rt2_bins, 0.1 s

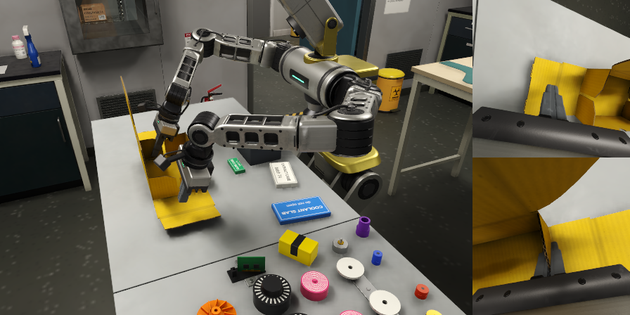R 563 -117 25, 45 0 -89, 0 -100 0, 2. L 544 243 88, 26 -25 -93, 0 -97 26, 0. Base. Camera 659 970 623, -28 -81 -51, -94 34 -2

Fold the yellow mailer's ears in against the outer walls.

0 128 128 128 128 128 128 255 128 143 117 128 128 128 255 128 128 128
